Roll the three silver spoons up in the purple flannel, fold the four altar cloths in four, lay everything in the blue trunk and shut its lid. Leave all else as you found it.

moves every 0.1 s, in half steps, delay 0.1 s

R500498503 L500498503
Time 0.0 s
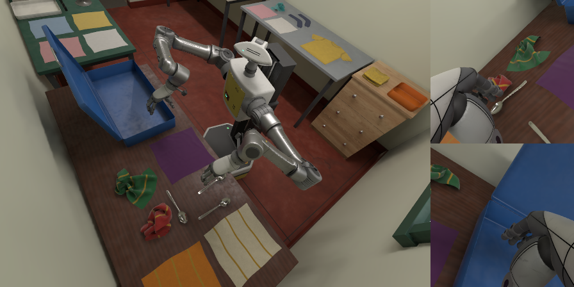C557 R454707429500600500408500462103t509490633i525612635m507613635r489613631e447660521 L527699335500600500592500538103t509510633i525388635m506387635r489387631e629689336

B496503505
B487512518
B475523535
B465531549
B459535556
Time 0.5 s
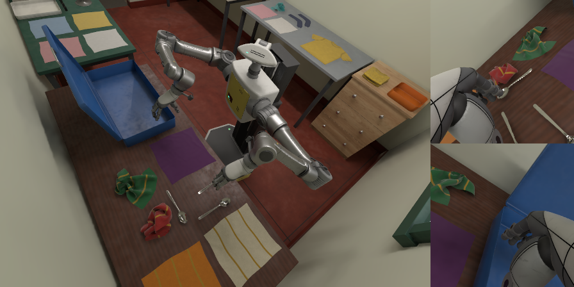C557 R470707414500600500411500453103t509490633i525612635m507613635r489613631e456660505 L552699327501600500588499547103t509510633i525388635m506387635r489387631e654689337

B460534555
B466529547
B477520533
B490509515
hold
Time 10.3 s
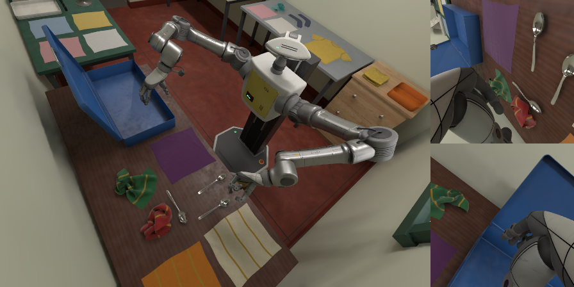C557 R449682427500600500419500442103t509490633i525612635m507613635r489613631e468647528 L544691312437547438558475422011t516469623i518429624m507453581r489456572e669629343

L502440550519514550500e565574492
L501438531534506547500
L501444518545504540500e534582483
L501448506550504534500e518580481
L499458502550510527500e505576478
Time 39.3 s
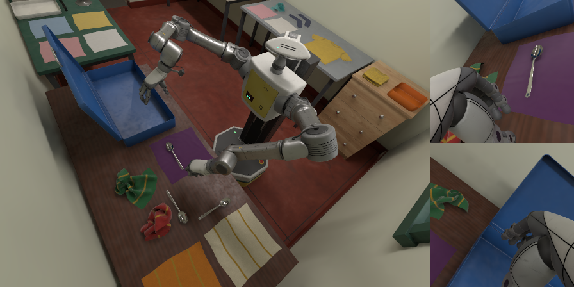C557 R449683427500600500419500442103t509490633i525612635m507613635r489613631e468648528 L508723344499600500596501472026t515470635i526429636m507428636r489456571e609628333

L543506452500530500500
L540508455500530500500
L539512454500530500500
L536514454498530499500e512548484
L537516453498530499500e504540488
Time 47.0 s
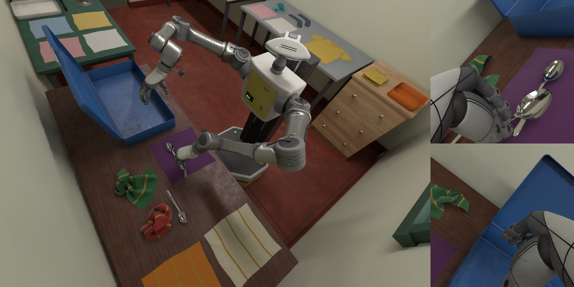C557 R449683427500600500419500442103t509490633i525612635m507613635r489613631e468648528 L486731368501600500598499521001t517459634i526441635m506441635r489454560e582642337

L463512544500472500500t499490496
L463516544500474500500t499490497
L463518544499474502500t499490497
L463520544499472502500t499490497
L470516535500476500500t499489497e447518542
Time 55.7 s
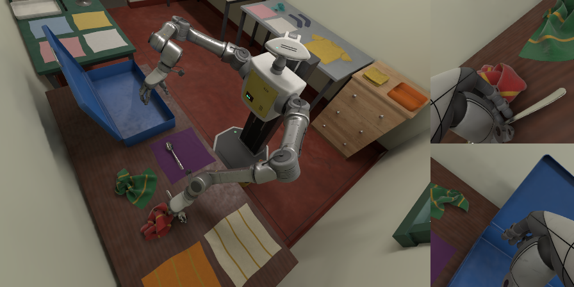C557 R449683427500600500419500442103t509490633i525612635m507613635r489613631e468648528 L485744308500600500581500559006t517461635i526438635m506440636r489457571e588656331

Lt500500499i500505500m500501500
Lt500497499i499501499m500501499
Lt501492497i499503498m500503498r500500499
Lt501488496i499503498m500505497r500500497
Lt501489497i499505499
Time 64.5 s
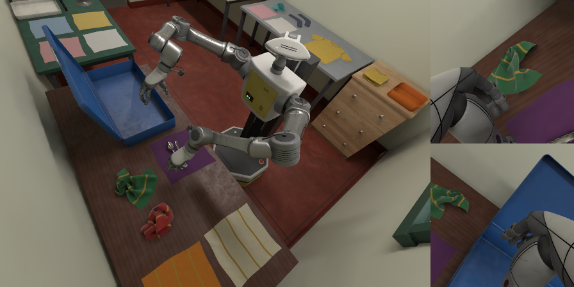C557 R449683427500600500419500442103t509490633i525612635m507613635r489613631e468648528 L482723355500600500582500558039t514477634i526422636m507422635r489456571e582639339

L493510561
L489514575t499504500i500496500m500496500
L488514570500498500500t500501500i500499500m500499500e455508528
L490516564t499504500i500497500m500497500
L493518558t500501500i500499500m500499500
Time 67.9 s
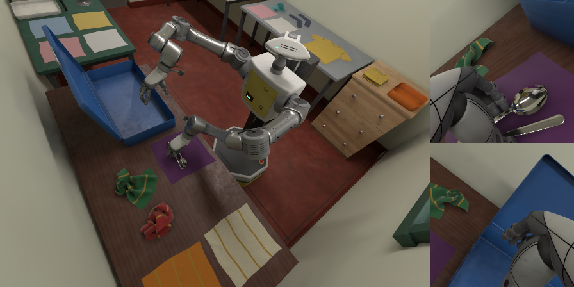C557 R449683427500600500419500442103t509490633i525612635m507613635r489613631e468648528 L476744385500600500581500559031t515474634i526426636m507426636r489456571e561653350

Lt501496500m500504500
Lt500498499m500502499
Lt501494499i499504499m500503499r500500498
Lt500494499m500503499r500500497
Lt500495499m500504499r500500497
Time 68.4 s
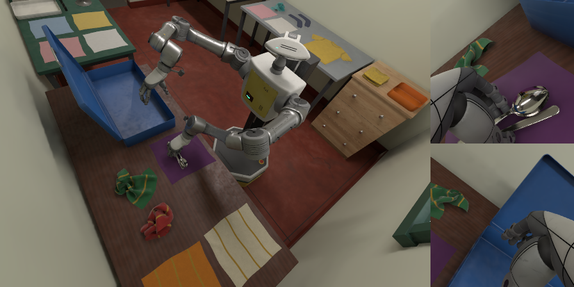C557 R449683427500600500419500442103t509490633i525612635m507613635r489613631e468648528 L476744385500600500581500559022t515469634i525432635m507429635r489456569e561653350

Lt500496499r500500497
Lt500501500i501498500m500500501r500500503
Lt500502501
hold
Lm500501499
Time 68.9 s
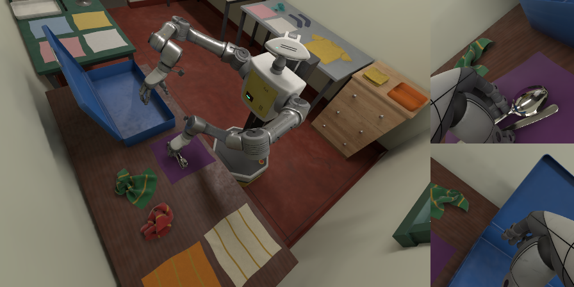C557 R449683427500600500419500442103t509490633i525612635m507613635r489613631e468648528 L476744385500600500581500559024t515470634i526430635m507429636r489456571e561653350

hold
Lt500499500
hold
hold
Lt500498500m500501500
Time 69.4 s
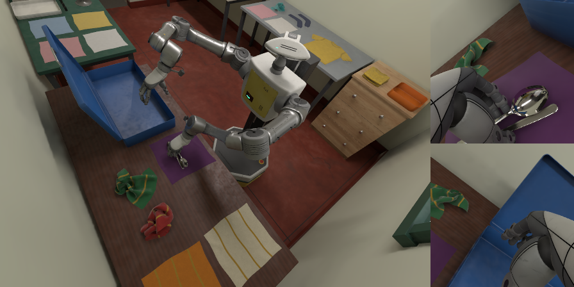C557 R449683427500600500419500442103t509490633i525612635m507613635r489613631e468648528 L476744385500600500581500559024t515470635i526430635m507429635r489456571e561653350

Lt500502500i500496501m500498500
Lt499506499i500493500m500494499
Lt499507499m499493499
Lt499504500m500496500
Lt500501500
hold
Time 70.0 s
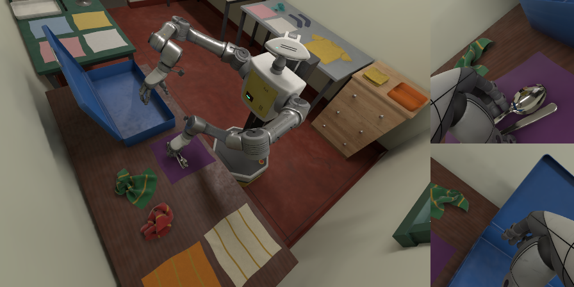C557 R449683427500600500419500442103t509490633i525612635m507613635r489613631e468648528 L476744385500600500581500559036t514475634i526423635m507423635r489456571e561653350

Lm500501500
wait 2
R501504496t500503501i500497501m500497500r500497500 L503480500
R502512491t500505501m500498500r500494500 L504462498
R501518486t500520504i499489503m500494501 L505456497e510466500
R501520483t500501500i500499500m500498500r500499500 L508460496
R500520480t500499499i500498499m500495500r500498500 L509468492
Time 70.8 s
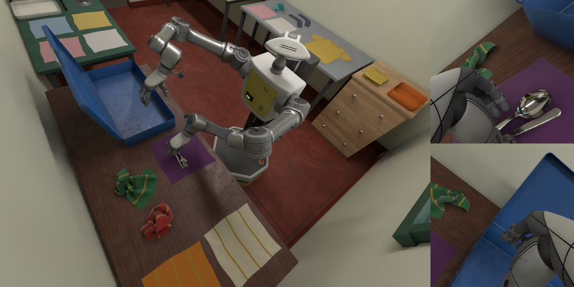C557 R449686425500600500419500441089t510501636i524605637m506608636r489608631e468649525 L477737385500600500581500559036t514475634i526423635m507423635r489456571e563647350

R503522477t500498497i501498498m500494499r500494500 L508472483
R506524469499500502500t501505499i501497498m500491500r500491500 L512478466t500497500m500501500
R507524462498500503500t501509500i500497498m500490500r500489500 L516480451499500502500t500495499i499501500m500502499r500500497
R509526456t502510500i500496499m500489500r500490500 L518482435t500501500i500499500m500500501r500501500
R510528455498500503500t501505500i500493500m500495500r500495500 L517482427498500503500t500497500i500501500m500502500r500500499e541492471
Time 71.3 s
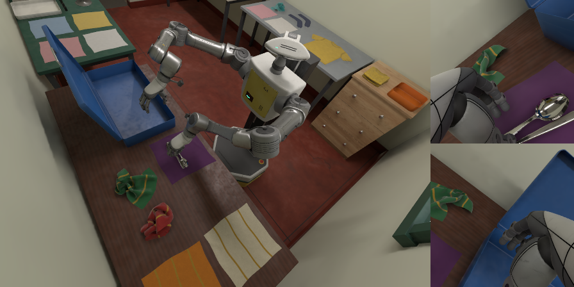C557 R449692417499600499419499442078t511504634i525600636m506597635r489597631e466652518 L479731377499600499581501559032t515472634i525423635m507425635r489456570e570644345

R510530452t501505500i500491500m500495500r500495500 L515484423t500502500i500500501m500500501r500500502e539494473
R509530453498500503500t501504500i500490500m500495500r500495500 L510486429t500499500i500501500m500501499e534498476
R507532455t501507500i500489500r500495500 L506492441499500502500t500502500i500501500m500499500e525504481
R507534459t501509500i500495500m500495500r500495500 L500494454e514506488
R504538462499500502500t501504500i500495500m500495500r500495500 L493496467499500502500i500501500e505508494
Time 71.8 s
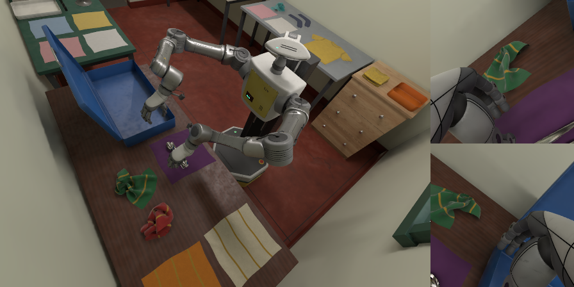C557 R451701405498600498419497442056t513514634i525585636m506588635r489588631e465657507 L481728359498600498581503558032t515473634i526424635m507425635r489457572e579643339

R501542463t501503500i500495500m500495500r500495500 L489500479499500502500e494508501
R498546463t501503500m500495500r500495500 L487506484
R498548463499500502500i500496500m500495500r500495500 L486508486499500502500
R496550463t501504500m500495500r500496500 L487510484
R496552466t501504500i500497500m500495500r500496500 L488512486
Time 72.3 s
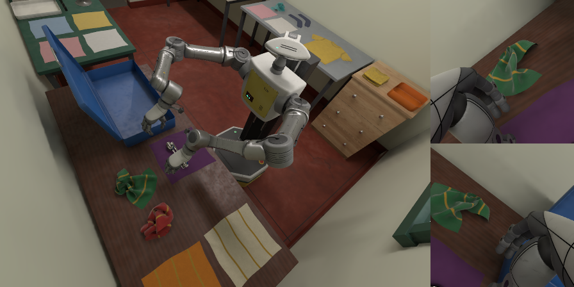C557 R450713395497600498419497442043t514520634i525579636m506580635r489580631e465663497 L477730353497600498581504558033t515474634i526425635m507424635r489457572e578645339

R497552472499500502500t501504500m500497500 L491514488
R499552479t501504500i500497500m500498500r500497500 L493514492
R500550487t500505499i500496499m500498499 L495514496
R501550493t501512497i499492498m500495499 L497516498
R500546497t500501500i500501500m500499500 L500518500
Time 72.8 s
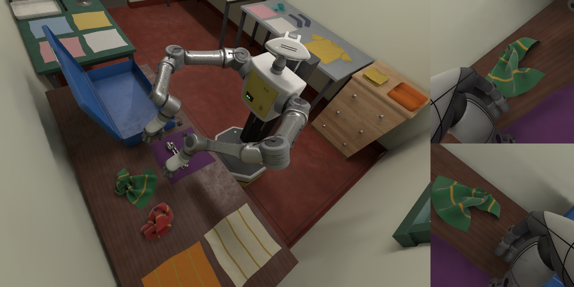C557 R449727388497600498419496442031t515527633i525574635m506575635r489576631e466671492 L475734351497600497581504558033t515474634i526425635m507424635r489457572e576649339

R500546500t500503500i500499500m500499500 L502520501
R502544501t499495502i501504501m500502501 L502520501
R503542502 L502520501e490516503
R502526501 L503512500e493510502
R502508501i500501500 Le496506502
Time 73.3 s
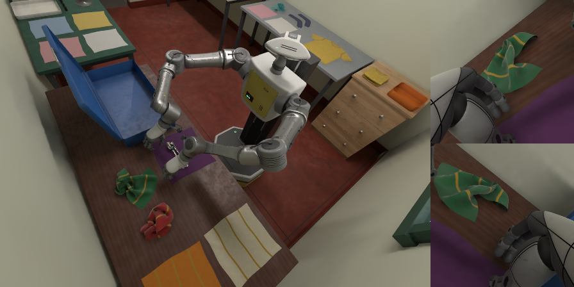C557 R449739388497600498419496442031t515527634i525575635m506575635r489576631e466676491 L475739350497600497581504558033t515474634i526425635m507424635r489457572e575652339

Rt500499500 L502498501
hold
hold
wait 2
L500498503
hold
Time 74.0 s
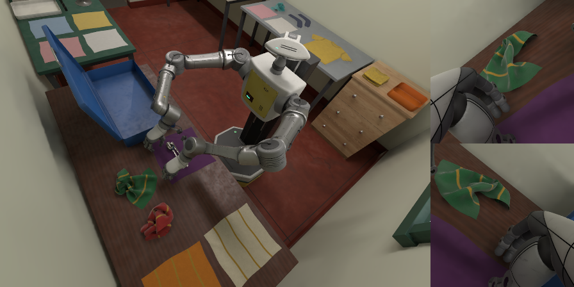C557 R449739388497600498419496442032t515526634i525575635m506575636r489576631e466676491 L475739350497600497581504558033t515474634i526425635m507424635r489457572e575652339

L502498501
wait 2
R503504502 L503504502
R503510502 L503510502
R503514502 L505514504
R503514502 L503514502
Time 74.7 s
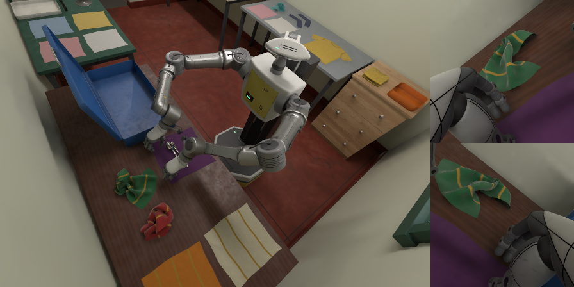C557 R449741388497600498419496442032t515526634i525575635m506575636r489576631e466677491 L475741351497600497581504558033t515474634i526425635m507424635r489457572e575654339

R505514504 L505514504
R505512504 L503512502
R503506502 L503506502
hold
R502498501
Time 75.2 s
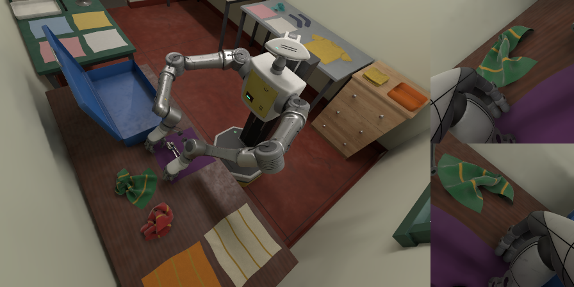C557 R449744389497600498419496442032t515526634i525575635m506575636r489576631e466679492 L475744351497600497581504558033t515474634i526425635m507424635r489457572e574656339

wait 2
R502500501 L502500501
R502502501 L502504501
R502506501 L502506501
L502506501
Lt500500501
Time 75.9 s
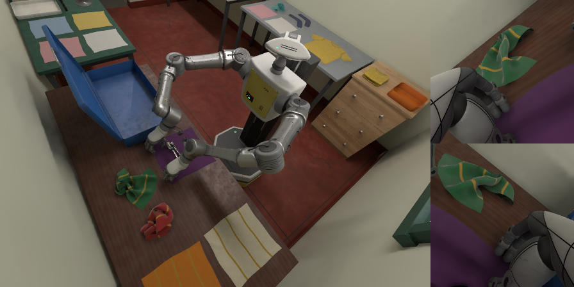C557 R449744389497600497419496441032t515527634i525575635m506575636r489576631e466679492 L475744351497600497581504558033t515474634i526425635m507424635r489457572e574656339

hold
hold
Rt500499500 L502504501
hold
hold
R502504501 Lt500501500
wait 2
Rm500499500r500498500 Lt500499500
R503504502t500504500i499498500m500498500r500494500 L504502501t500495499i500502500m500502499r500500499
R505504504t500508498i499496499m500497499 L506502502t501491498i500504499m500504499r500500497
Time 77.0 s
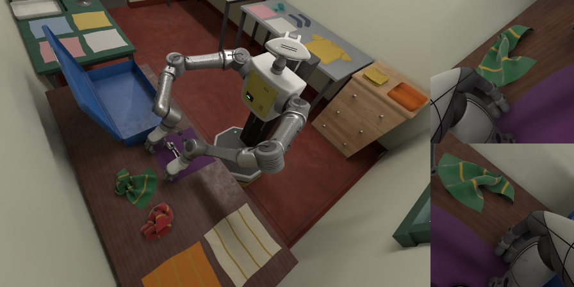C557 R449744389497600498419496441032t515526634i525575635m506574636r489575631e466679492 L475744351497600498581504558032t515473634i526425635m507424635r489457572e574656339

R506504505t501513497i499493498m500496498r500496500 L505502504499500502500t501486497i499506499m500507498
R506504505t500509498i500495499m500497499r500498500 L505502504t500491498i499504499m500504499r500500497
R506502505t500508498i500496499m500497499 L505500504t500492498i499504499m500504499r500500497
R506500505t499505499i500497500m500498500r500498500 L508500503t499497500i500502500r500500497
R505500504t499505499i500497500m500498500r500498500 L506500505t499495499i500503500m500503500r500500497
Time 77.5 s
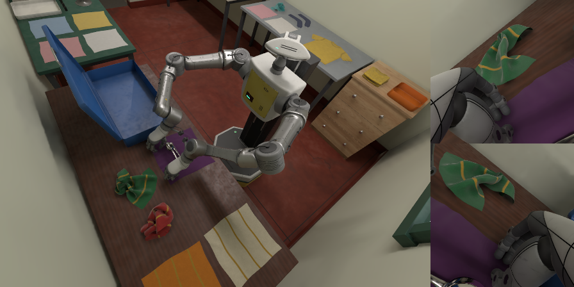C557 R451745390497600498419496441013t517539631i524568634m506569634r489569631e466679492 L476745352497600497581504558012t517460631i525432634m507431633r489457567e575657338

R505500504t499503500m500498500r500498500 L505502504t499496499i500503500m500503500r500499497
R505502504t499503500i500497500m500497500r500497500 L505502504t499496499i500504500m500504500r500499497
R506504505t499503500m500497500 L506504505t499496499r500499497
R506504505t499503499i500497499m500497500r500497500 L506506505t499497500i500503500m500503500
R506504505t499503499i500497499m500497500r500497500 L508506503t499497499i500503499r500499498
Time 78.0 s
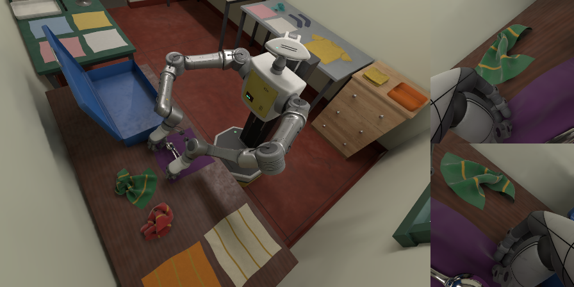C557 R451745390496600497419495442004t518544631i524564634m506565634r489565631e466679493 L477745353496600497581505558002t518454630i525436634m507436633r489455562e575657338

R505504504t499502500i500497500 L506504502t499497499i500503499m500503499
Rt499502500 L506504502t499497499i500503499r500498499
R503504502t499502500m500499501r500499500 Lt499498500
R503506502t499502500i500498500r500498500 Lt499498500
Rt499502499m500498500 L502504501t499498500i499503500m500501500
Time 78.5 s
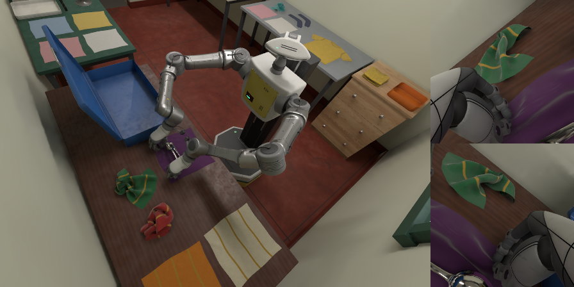C557 R452745391496600497419495442000t518547631i524560633m506562634r489562631e466679493 L478745353496600497581505558000t518452630i525437634m507439632r489453560e576657337

Rt499503499i500497500m500498500r500498500 Lt499498500
Rt499503499r500498500 Lt499498500i500503500m500501500
Rt499503499 Lt499498499m500502500
Rt499504499m500499500 Lt499497499i500503499
Rt499504499i499497499r500499500 Lt499497499
Rt499504499m500498500 Lt499497499
Rt499504499r500499500 Lt499497499m500501500
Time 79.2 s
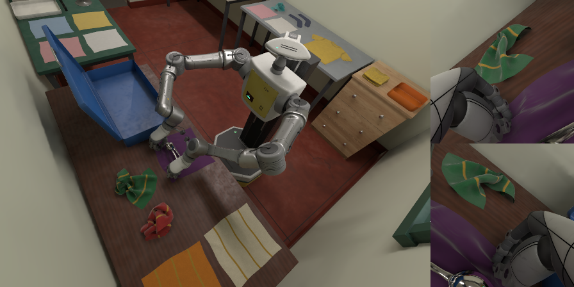C557 R452745391496600497419495442000t518547631i524560634m506560634r489559631e466679493 L478745353496600497581505558000t519451631i525440633m507441633r489453560e576657338

Rt499504499i500496499 Lt499497499
Rt500505499r500499500 Lt499497499
Rt500505498m500499500 Lt499497499i499503500
Rt500505498m500498500r500499500 Lt499497499
R502506501t500505498i499496499 Lt499497499m500502500
R502500501t500505498 L503500500t499496499i500503499
R503496502t500505498r500499500 L504494501t499496499
R503490502t500506498i500495498 L503488502t500495498i500504499m499502499
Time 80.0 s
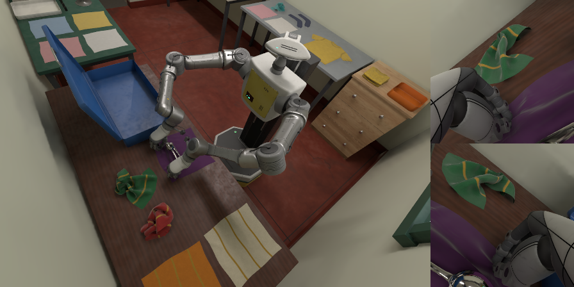C557 R452745391496600497419496442000t518548631i524559634m506558634r489557631e466679493 L478745353496600497581505558000t519451631i525441634m507442633r489453560e576657337

R503486502t500505498 L503484502t500495498
R502482501t500505499 L503482502t500495498
R502484501t500505499m500499500 L502484501t500495498
R502486501t498492503i500503501m500502501r500499500 L502486501t499507503i500499501m501497502r500503511
R503492502t499495502i500499501m500498501r500495500 Lt499504503i500502501m501500502
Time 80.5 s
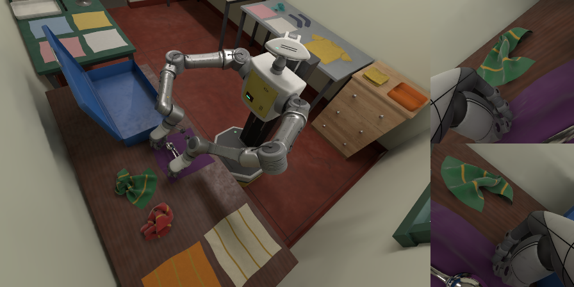C557 R452742391496600498419496442000t518548632i525559634m506558634r489556631e466677494 L478741353497600497581504558000t518452632i526440635m506443633r489454563e577654337

Rt499498502m500497501 Li500503501m501501502
Ri500497500m500496500 Lt500499501i500505500m500503501
R502498501t499497500i500501500m500504500r500508500 L502498501t500499500i500501500m499500500
R499498502501500498500t499494500i500505500m500508500r500513501 L501498498501500498500t500501499i500499499m500498499
R496496502502500497500t500498500i500500501m500503500r500506500 L500496497502500497500t500500499i500500499m500499500
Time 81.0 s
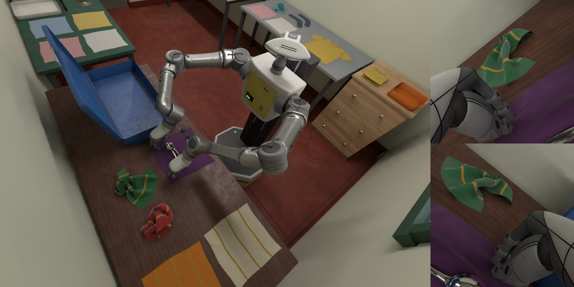C557 R452741391497600498419496442001t517542634i525560635m506559635r489559632e466677494 L478741353497600497581504558000t518455634i526442636m506443635r489456571e577654337

R494496501504500495500t500497500i500502500m500503500r500504500 L498496496504500495500t499504500i500498500m500497501
R493496502504500495500i500501500 L498496496504500495500
R493496502502500497500t499495500i500506500m500505500r500505500 L499498494502500497500t499506500i500495500m500495500
R493496502502500497500t500499500i500502500m500501500r500501500 L499498494502500497500t500501500i500499500m500499500
R496498502t499496500i500504500m500504500r500503500 L499498494t499503500i500496500m500497500
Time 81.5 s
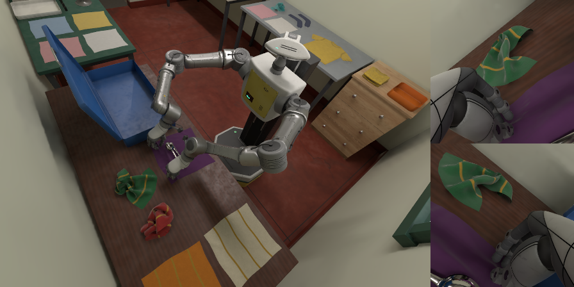C557 R450741392501600501419501441010t516537634i525564636m506564635r489565632e466676493 L478741352501600500581499558006t517461634i526439635m507438635r489456571e576653338

R497498500501502498500t500499500i500501500m500501500r500501500 L501496496501500498500t500501500i500498500m500499500
R498498503t499495500i500504500m500505500r500505500 L501498496501500498500t499505500i500495500m500495500
R499498502501500498500t499493500i500506500m500507500r500507500 L500498497t499507500i500493500m500493500
R499500502t498490500i500509500m500510500r500510500 L500500497t498510500i500490500m500490500
R499502502t498490500i500511500m500510500r500510500 L500500497t498511500i500489500m500489500
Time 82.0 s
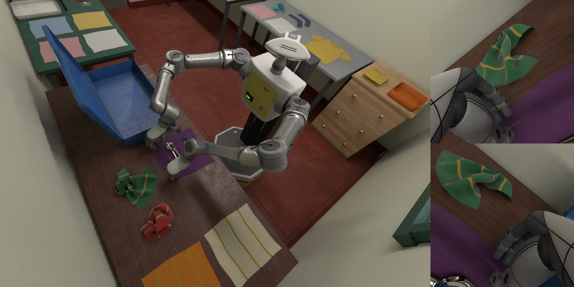C557 R449741392502600502419503442026t515530634i525571635m506572635r489572632e466676493 L477741351502600502581498558021t516468634i526431635m507430636r489456571e576653338

L500502497t498509500i500491500m500491500
Ri500504500
hold
hold
hold
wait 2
